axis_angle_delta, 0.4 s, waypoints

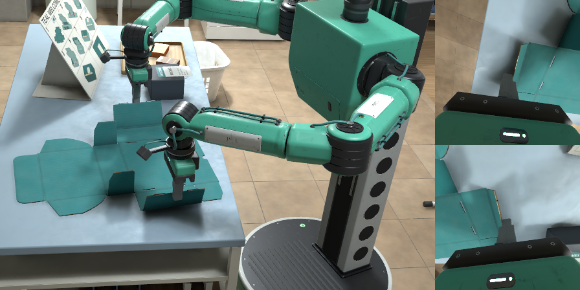R 606 -269 72, 0 0 -100, -15 -99 0, 0. L 679 205 72, 0 0 -100, -16 -99 0, 0. Camera 1211 1299 993, -42 -73 -54, -89 45 8

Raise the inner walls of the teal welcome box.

right position: 0.9 5.5 -0.8; rotation: 0.76 0.17 0.63 0.2
left position: -0.8 -5.4 -0.8; rotation: -0.94 0.30 0.13 0.2
